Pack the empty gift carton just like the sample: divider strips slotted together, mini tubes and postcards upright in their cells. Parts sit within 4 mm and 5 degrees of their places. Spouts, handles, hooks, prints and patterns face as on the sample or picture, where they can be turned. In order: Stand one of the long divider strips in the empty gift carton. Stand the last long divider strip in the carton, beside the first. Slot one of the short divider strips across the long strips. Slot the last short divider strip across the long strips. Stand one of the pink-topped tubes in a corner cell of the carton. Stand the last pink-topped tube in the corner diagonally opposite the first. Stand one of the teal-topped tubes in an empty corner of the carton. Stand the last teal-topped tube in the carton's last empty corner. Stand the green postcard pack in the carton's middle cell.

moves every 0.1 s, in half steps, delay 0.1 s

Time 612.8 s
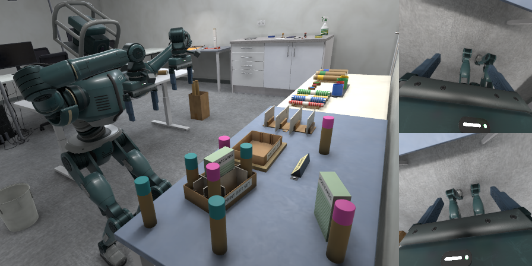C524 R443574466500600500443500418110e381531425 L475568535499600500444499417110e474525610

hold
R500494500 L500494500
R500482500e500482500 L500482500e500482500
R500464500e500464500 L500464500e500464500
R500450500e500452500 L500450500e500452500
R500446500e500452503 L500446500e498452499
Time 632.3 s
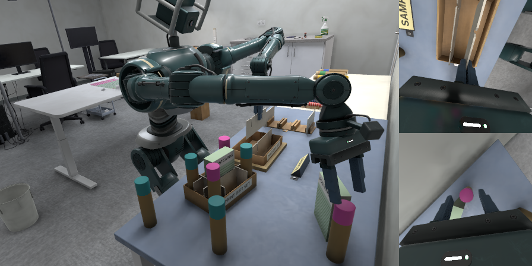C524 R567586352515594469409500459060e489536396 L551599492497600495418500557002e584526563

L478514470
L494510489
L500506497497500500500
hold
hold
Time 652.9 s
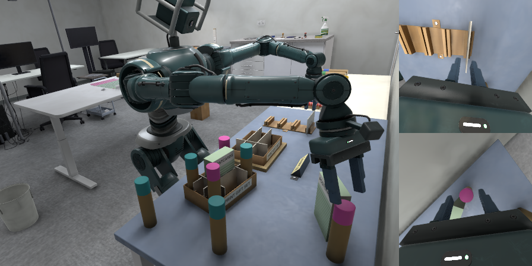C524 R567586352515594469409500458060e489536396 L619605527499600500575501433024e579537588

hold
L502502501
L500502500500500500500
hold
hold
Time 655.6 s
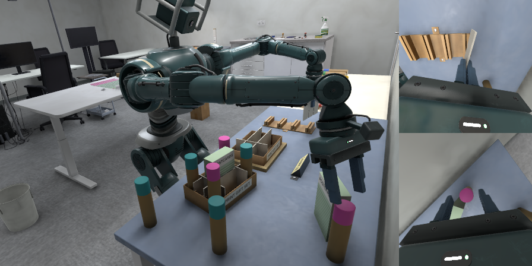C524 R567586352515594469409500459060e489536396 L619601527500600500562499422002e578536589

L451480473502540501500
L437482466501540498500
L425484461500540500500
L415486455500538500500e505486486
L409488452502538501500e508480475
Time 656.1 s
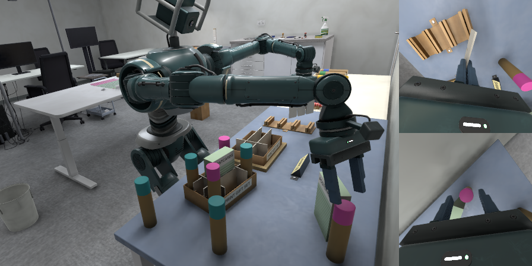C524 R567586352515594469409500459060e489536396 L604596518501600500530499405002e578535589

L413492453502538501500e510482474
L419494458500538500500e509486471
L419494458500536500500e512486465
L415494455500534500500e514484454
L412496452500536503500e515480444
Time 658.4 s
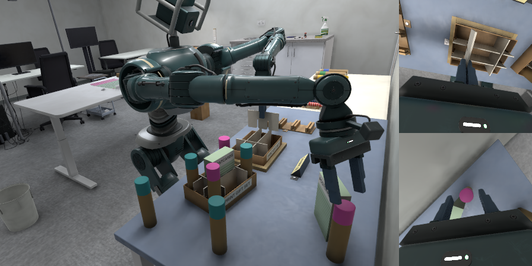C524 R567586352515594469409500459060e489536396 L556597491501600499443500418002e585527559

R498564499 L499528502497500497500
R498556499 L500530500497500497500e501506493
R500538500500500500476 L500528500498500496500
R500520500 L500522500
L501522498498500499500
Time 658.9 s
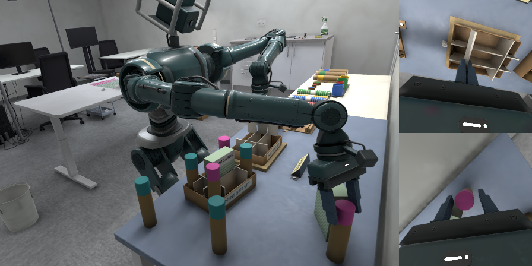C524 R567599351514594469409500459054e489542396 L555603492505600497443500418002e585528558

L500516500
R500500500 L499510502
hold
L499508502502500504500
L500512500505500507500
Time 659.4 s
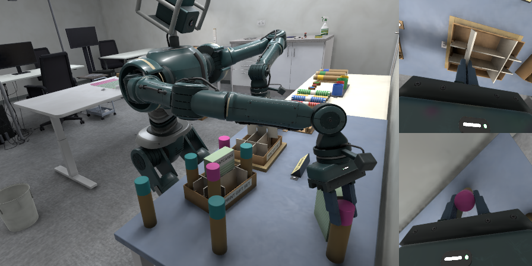C524 R567600351514594469409500459037e489543396 L555605492506600496443500418002e586529558

L501518498508500509500
L501528498506500508500
L503536500503500505500
L501546498502500504500
L501550498
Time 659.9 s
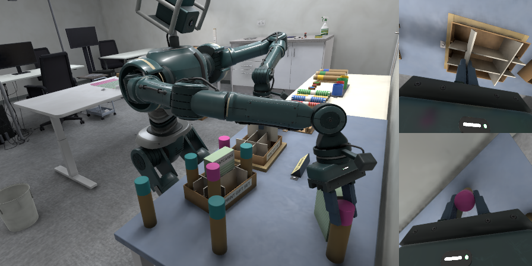C524 R567600351514594469409500459037e489543396 L556610491501600500443500418002e586532556

L500544500
L500534500
L500522500
L500514500
hold
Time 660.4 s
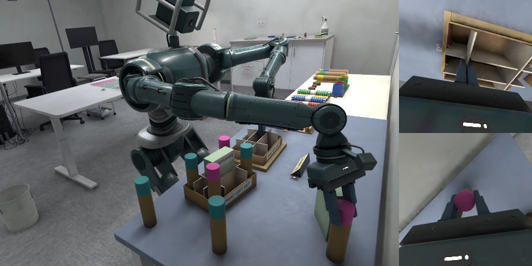C524 R567600351514594469409500459037e489543396 L556618491500600501443501418002e587537554

hold
L501506498
hold
L500500500
hold
hold
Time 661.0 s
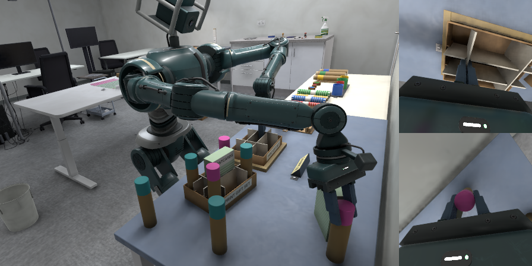C524 R567600351514594469409500459037e489543396 L556618491500600501443500418002e587537554

hold
L500500500500500500514
hold
hold
hold
hold
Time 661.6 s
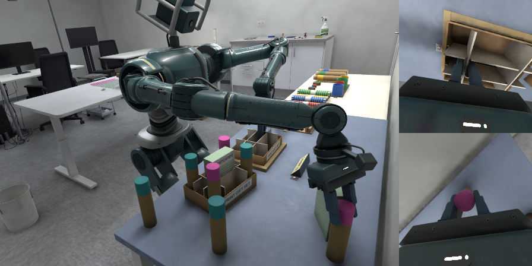C524 R567600351514594469409500459037e489543396 L556618491500600501443500418016e587537554

R497490500 L500488500
R491476498 L500472500500500500540
R474452493498498499500 L503442500500498500540
R454434494498494499500 L507418498501494498539
R446432522500492500500 L535418491501490498500
R454442561502490501500 L569436478500488500500e493472517
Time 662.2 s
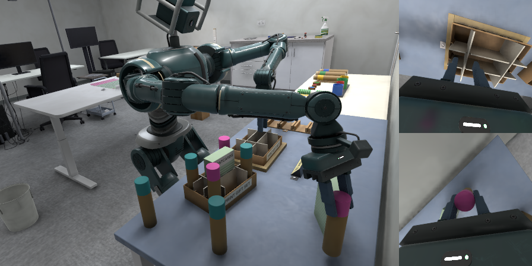C524 R562592351515594468410500457037e482538392 L557607491500600501444501417039e586532557

R469460593502490501500 L596456470499488502500
R479474606500492500500 L604466466500488500500
R485484612500494500500 L607470466500490500500
R489486616502494501500 L607472466500490500500
R490490614502494501500 L606472468498490499500e499494470
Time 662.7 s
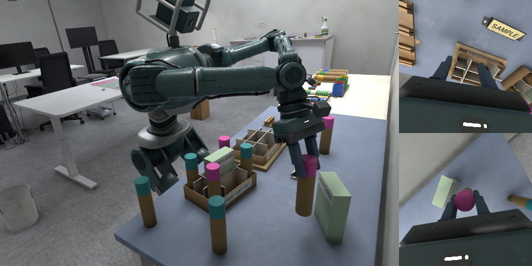C524 R554581373518593469413500450037e469530387 L580595484499600501453500412060e585529558

R493492614502494501500 L605472465498488499500e499492462
R492494615502494501500 L604474466500490497500e499496456
R493492614502494501500 L597478468500492497500e498502451
R493492614502494501500 L576486477498492499500
R492492612502494501500e536476523 L549496484498492499500
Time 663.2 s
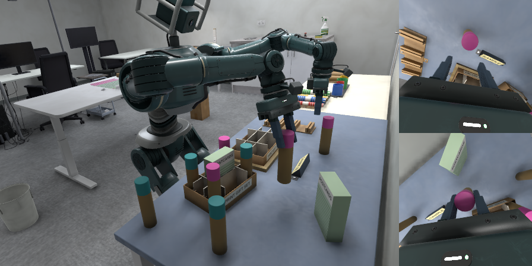C524 R551579402519594470416500446037e472525390 L607588476499600501461500408060e585528548

R492492612500494500500 L524502491
R493492611500494500500 L508502497
R493492611502494501500
R492492612502494501500
R493494608501494498500
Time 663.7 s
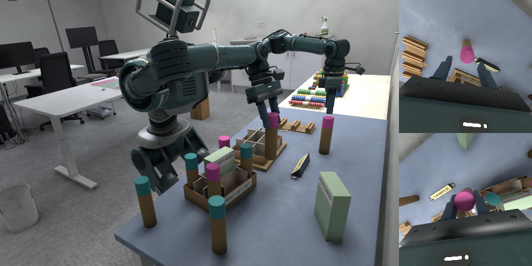C524 R549577432520594471419500441037e483519397 L614588474499600500465500406060e585529544

R494496601501494498500
R495498578502494501500
R495500551
R499502526500496500500e511492515
hold
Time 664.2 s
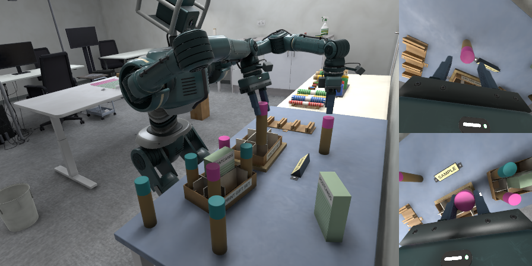C524 R548576455521594473422500437037e494516408 L614588475500600500465500406060e585529544

R500502500
hold
R500502500
hold
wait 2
R497510497 L501508498
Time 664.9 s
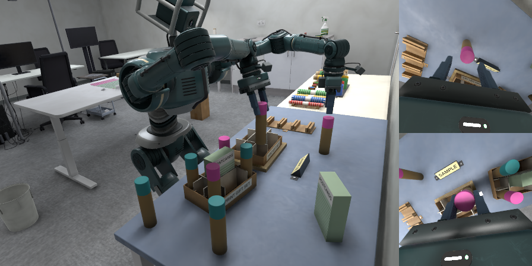C524 R548577456522594473423500436037e494516409 L614588474500600500465500406060e585529544

R494520498 L503518497
R496528499503500500500 L504534493
R499530502 L502546491
R501536508 L501554496
R501540514 L501552498500498500500
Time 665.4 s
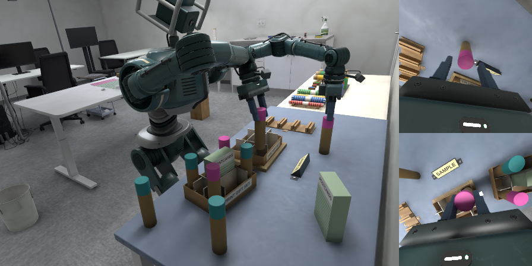C524 R547583456522594474423501436037e495518407 L614596473500600500465500406060e586532542

R501544511 L500540500
R500544503 L500526500500500500475
R500550497 L500514500
R500552494
R500542497
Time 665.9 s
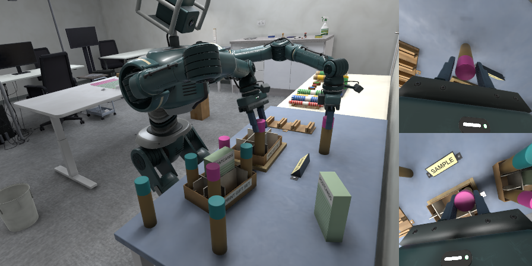C524 R547595457522594474423500436037e499524408 L614604473500600500465500406044e586537542

R500528500
R500516500
hold
R500502500
hold
R500500500
hold
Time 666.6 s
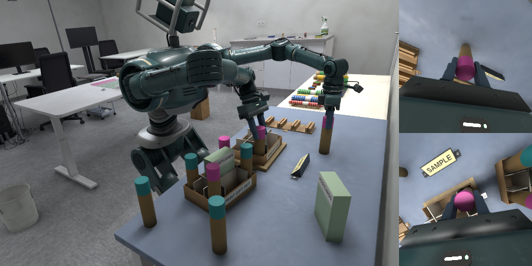C524 R547600457522594474423500436037e500528408 L614604473500600500465500406037e586537542

hold
hold
R500500500500500500515
hold
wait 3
R500488500 L500488500
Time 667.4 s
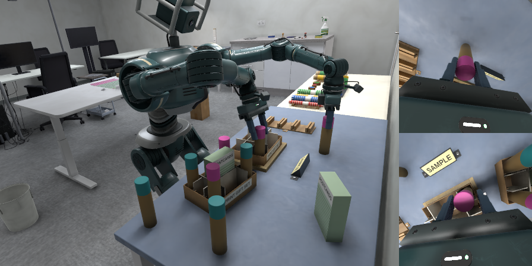C524 R547600457522594474423500436052e500528408 L614604473500600500465500406037e586537542

R500474500 L500472500
R501452498 L499440502
R500434497502500501508 L496414502
R488440474505502504500 L473408513
R471466445509502508500 L444418528e494454546
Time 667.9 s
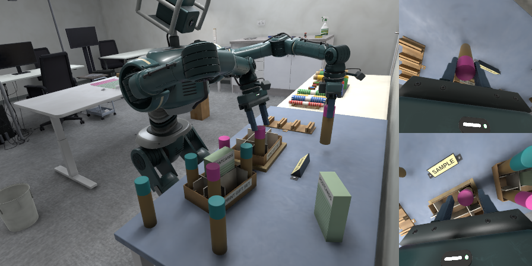C524 R547589456522594475423501436060e498523408 L614590473500600500465500406037e586532543

R456486419509500508500 L419442541e494460561
R451492407508500507500 L405462547e493470566
R451496401506500505500 L397480551e493482566
R452496400503500505500 L394486551e493488560
R450498400505500507500 L393492552e492490554
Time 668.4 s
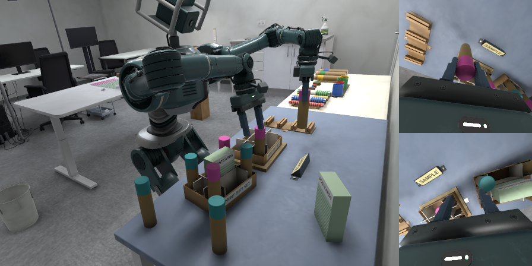C524 R536586434516597482423501437060e477524392 L591577484500600500465500406037e584523557

R450498400505500507500 L393494552e490490547
R450498400508500507500 L393498552e490492542
R451498401508500507500 L396500552e489492533
R451498401508500507500 L397504551
R451498401506500508500 L405510547
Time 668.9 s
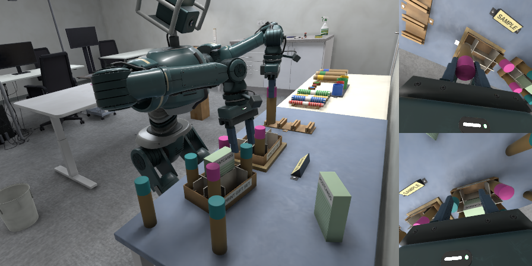C524 R523585408511599488423501436060e451530384 L564576497500600499465500406037e581521569

R450498400505500507500 L426516536
R451496401506500505500 L456518520
R452498400506502505500e448512505 L479516508
R451500401503502505500e458508506
R453500405503500505500 L499504502
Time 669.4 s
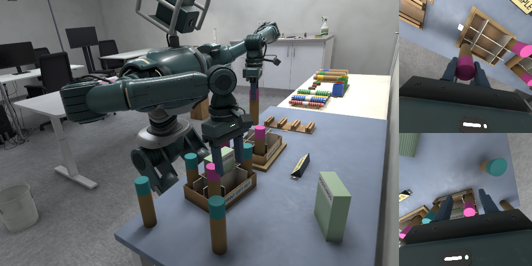C524 R510585381505600495422501437060e433535383 L550579503500600500465500406037e581521572

R456500411505500507500
R466504430506500505500
R477506456506500505500
R489504479
hold
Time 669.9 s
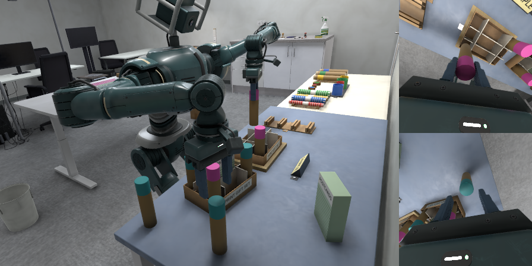C524 R500585364501600500423501437060e428537384 L550579503500600500465499406037e581521572

hold
hold
hold
R500508500 L501506498
R500520500 L503512497501500498500
R501536498502500501500 L503522497
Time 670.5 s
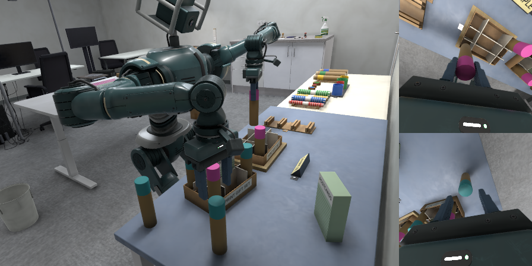C524 R500586363501600500423500437060e428538384 L550580503500600500465499406037e581521572

R501548498 L500528497
R501556498 L500536494
R499554502 L501538490
R499542502 L499542492e508510488
R500526500500500500476 L500544497
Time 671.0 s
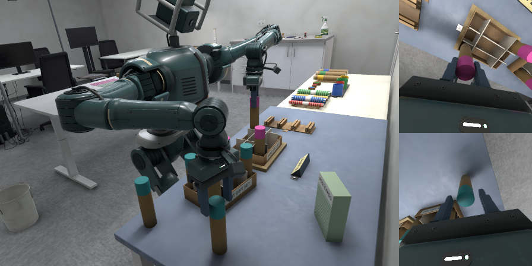C524 R501598363500600500423500437060e428541383 L551588502500600500465500406037e583524569

R500512500 L499548504
R500506500 L499550504
L499544504
L499530502
R500500500500500500497 L500514500
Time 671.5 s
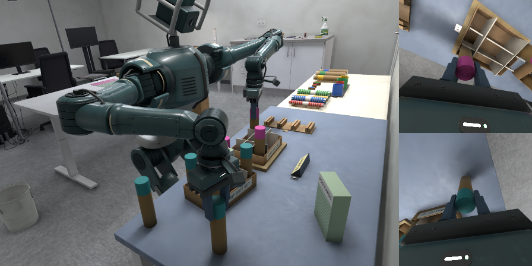C524 R500602363500600500423500437038e428542383 L550600502500600500465501406037e584529567

L500504500
hold
L500500500499500502500
hold
hold
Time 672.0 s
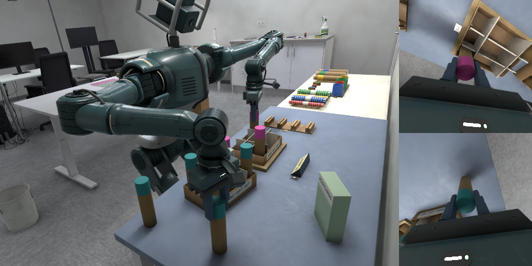C524 R500602363500600500423500437037e428542383 L550602502500600500465500406037e585530567

L500500500500500500515
hold
hold
hold
R500496500 L500498500
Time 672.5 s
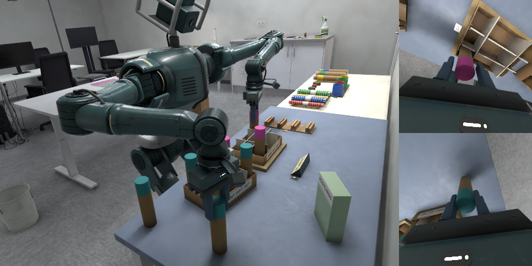C524 R500602363500600500423500437037e428542383 L550602502500600500465500406052e585530567

R500484500 L500488500
R500466500e502482501 L500474500
R500438500e502480501 L500448500
R501412498e504478501 L503430503
R500394500e506472502 L517428520
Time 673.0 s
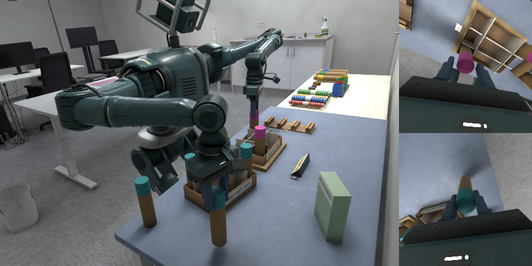C524 R501592363500600500423500437037e428539384 L550594502500600500465500406052e584528568

R503388503 L532442542
R505388515499500502500 L549464562
R511394533 L559484573e465530600
R515412559 L563496577e460538598
R519430581 L565500578
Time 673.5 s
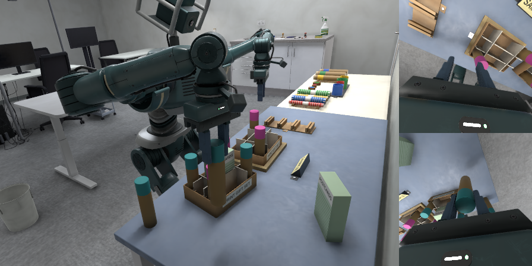C524 R502564368500600500423500437037e431531384 L561583516499600500465499406052e577528587

R523454598 L565502578
R525472605 L563502577
R527486609 L560502571
R528494610e530472505 L555502564
R527498612501498498500 L542502550
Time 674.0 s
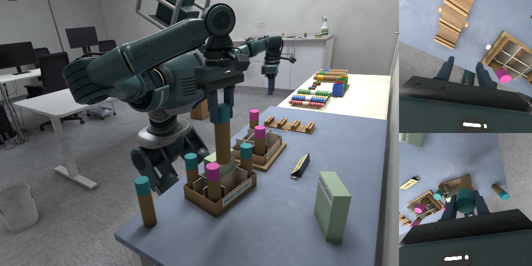C524 R508555394500600499423499437037e437525385 L577584536499600500465500406052e565541608

R527500612 L526502531
R527500612 L512500513
R528500610e558464516
R530500611e562460523
R528500610e568460528
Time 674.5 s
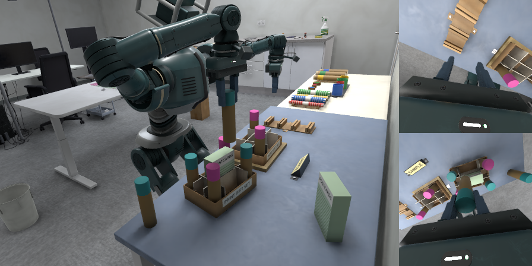C524 R515554423500600499423499436037e450517388 L582584542500600500465500406052e560544612

R527502612e573464532
R528504610e576464538
R527512609e577470543
R528522607e578474547
R525542599e575486548
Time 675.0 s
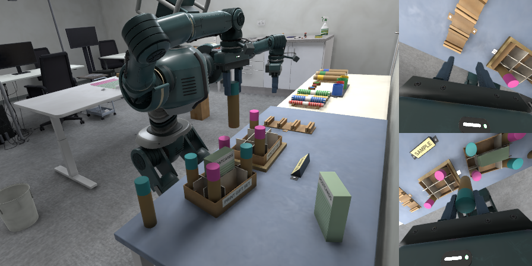C524 R522556452500600499423499436037e469507397 L582584542500600501465500406052e561544612

R523560589 L500500500
R516578567
R510584543
R506570521
R503544508
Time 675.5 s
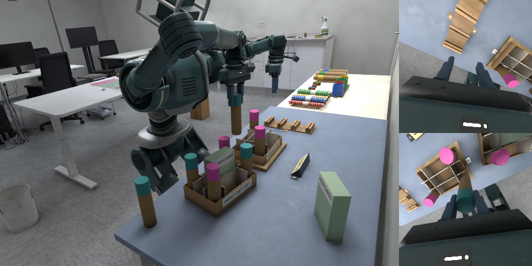C524 R527574470500600499423499436037e487507407 L582584542500600501465500406052e561544612

R502522501
R500508500
hold
R500500500
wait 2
R501506498e499496502
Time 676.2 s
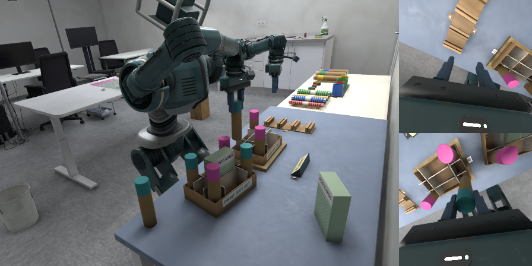C524 R527578471500600499423500436037e489510408 L582584542500600501465500406052e561544612

R503514500501502498500
R503522500
R502528501
R506536502
R509540505
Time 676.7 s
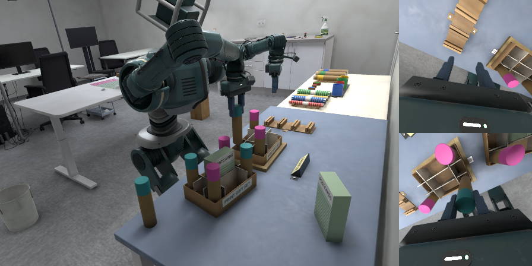C524 R528583471501600500423501437037e490511408 L582584542500600501465500406052e561544612

R507542504
R502544501
R497550500
R494552500
R497542500e511516502
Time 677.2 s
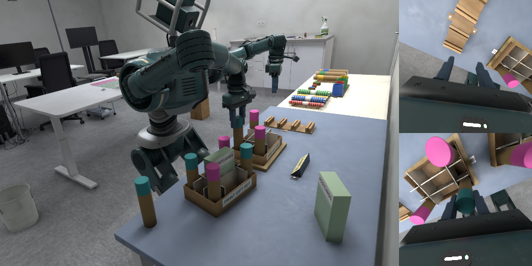C524 R529596471501600500422500437037e495517408 L582584542500600501465500406052e561544612

R497530500e509508502
R500514500e504504501
R500504500e502502501
R500500500502500501500e498500499
hold
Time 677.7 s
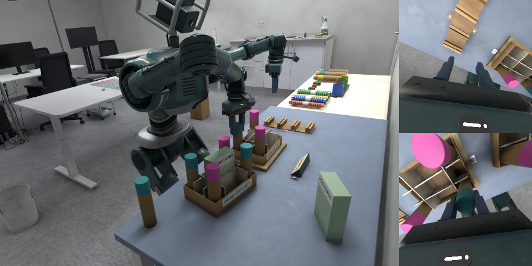C524 R528601471501600499423500437037e497519409 L582584542500600501465500406052e561544612

hold
R500500500500500500515
hold
hold
hold
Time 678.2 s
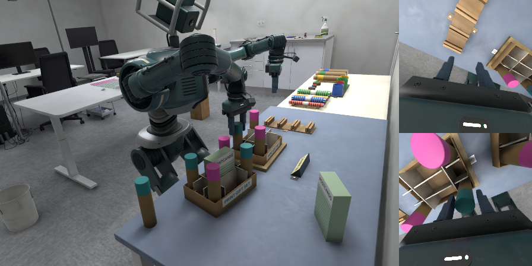C524 R528601471500600500423500437052e497519409 L582584542500600501465500406052e561544612

R500498500
R501486498
R501468498
R500444497
R492430493502502501508
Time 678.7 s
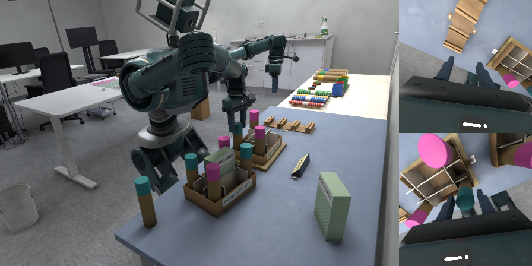C524 R528596471500600500422500437052e496518408 L582584542500600501465500406052e561544612

R468446467503506503500
R442472439505508504500
R428490421505508504500e399502433
R422496416503508503500
R419498416503506503500
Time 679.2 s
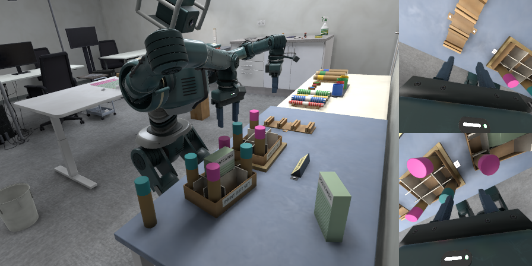C524 R516587458498600504419501441060e479515397 L582584542500600500465500406052e560544612

R418498415502506504500
R419498413502506504500e359536461
R421498414502506504500e354542476
R421498414503508503500e349556490
R419500413503508503500e353566507
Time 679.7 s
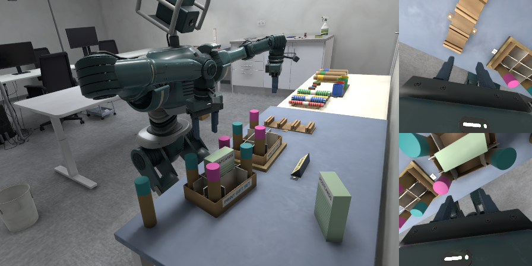C524 R496586436497600507416501446060e443523385 L582584542500600500465500406052e560544612

R421500412502508504500
R422498413503508505500
R422498413503506505500
R421498412502506504500
R419498413500506503500
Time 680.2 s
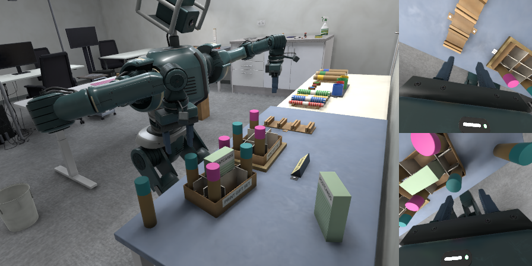C524 R475585414495599511413501451060e408542391 L582584542500600500465500406052e560544612

R419500413500506503500
R422502416502506504500
R428502421503506505500
R448502441503506505500e473508524
R466504463502506504500e485496514
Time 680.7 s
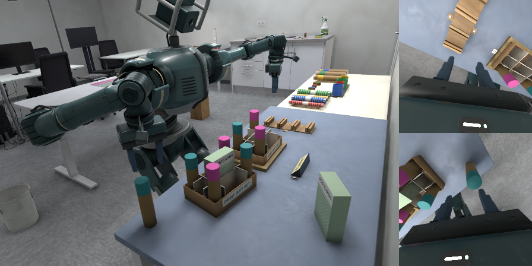C524 R455586393494599515410501456060e391556403 L582584542500600500465500406052e560544612

R483504480e491490508
Re495490503
R500502497
hold
R500500500500500500500
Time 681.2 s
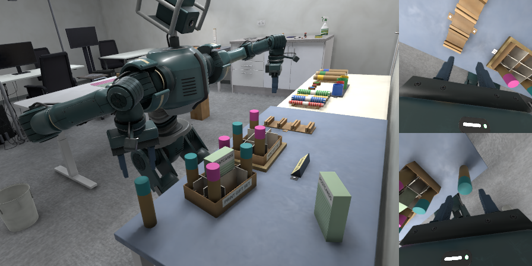C524 R452586390493599515409500458060e388554406 L582584542500600501465500406052e561544612

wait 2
R500508500e497490503
R500518500e496488505
R500534500502500501500e492488506
R502546501
R502552501
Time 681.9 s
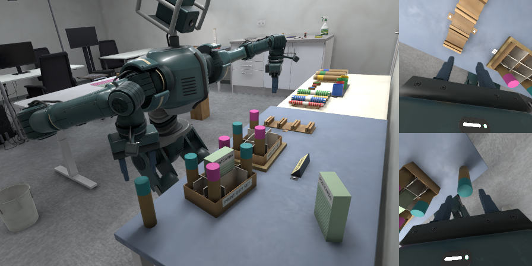C524 R452590390493598516409500458060e387552406 L582584542500600501465500406052e561544612

R500550500
R499538502
R499526502501500498476
R500512500
R501506498
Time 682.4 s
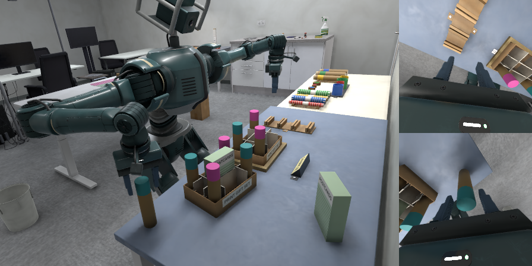C524 R452601390493598517409500458059e386552408 L582584542500600501465500406052e561544612

R501502498
R500500500
R500500500500500500497
hold
R500500500
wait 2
R504486498500502500500
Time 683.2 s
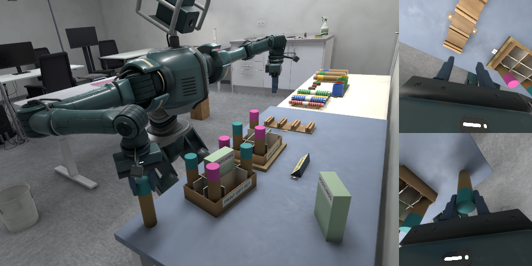C524 R452602390493598517409500458037e386551408 L582584542500600501465500406052e561544612

R512472495
R533452484500506500500
R555436474500508500500
R570426468500510500500
R574422467500512500500
